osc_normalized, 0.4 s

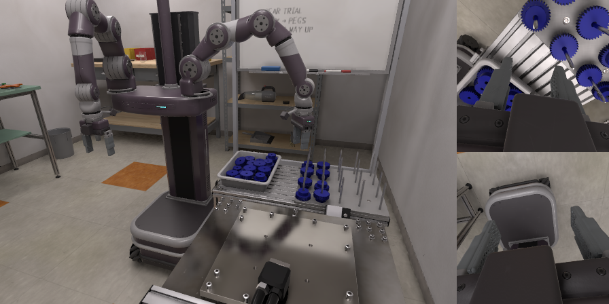R 332 -106 131, 0 0 -100, 0 -100 0, 94. L 22 620 123, -4 0 -100, 83 56 -3, 52. Base. Camera 1087 691 524, -87 -31 -39, -33 94 -2

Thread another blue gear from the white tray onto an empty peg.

[0.000, 0.000, 0.000, 0.000, 0.000, 0.000, -1.00, 0.152, -0.459, -0.047, 0.010, -0.012, 0.424, -0.02, 0.000, 0.000, 0.000]
